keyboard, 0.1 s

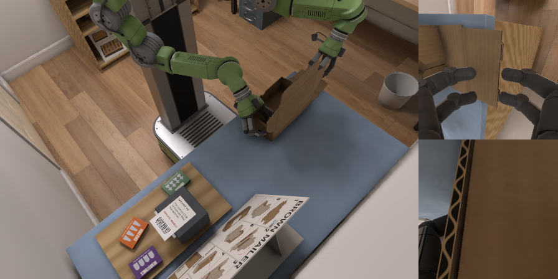R 117 917 573, 46 67 -58, 74 7 67, 5, tips 18 -9 128, 18 13 126, -18 12 128, -18 -9 129. L 335 923 832, -40 83 -39, 60 56 57, 30, tips 18 23 131, 18 -23 131, -18 -23 131, -18 23 131. Base. Camera 939, -8 85 52, 100 9 0

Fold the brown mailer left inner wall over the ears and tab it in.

R> x5
